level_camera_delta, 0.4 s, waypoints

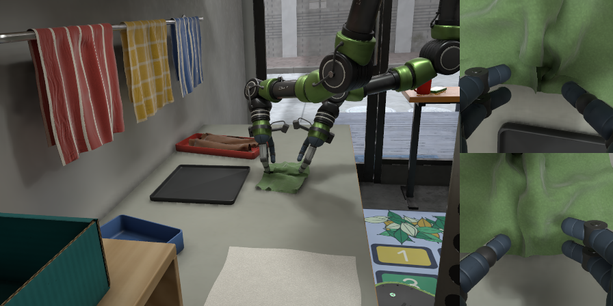R 204 468 1198, -37 90 23, 24 -14 96, 46, tips 0 -32 146, 12 31 147, -12 31 146. L 95 471 1223, 14 99 8, -21 10 -97, 46, tips 0 32 146, 12 -31 147, -12 -31 147. Base. Camera 515, -2 33 94, 100 6 0

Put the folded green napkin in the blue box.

R499527499492502502500t500500500i500500500m500500500 L501528501492502502501t500501500i500500500m500500500 B500500500
